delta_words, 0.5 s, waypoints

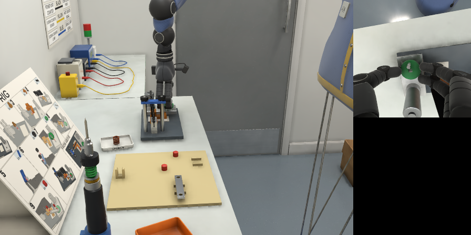R -42 477 1300, 2 100 5, -13 5 -99, 37, tips 0 -35 159, 15 25 160, -15 24 160. Camera 520, 0 38 93, 100 1 0

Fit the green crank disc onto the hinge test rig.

R down 5 close 1t500499501i500501500m500501500
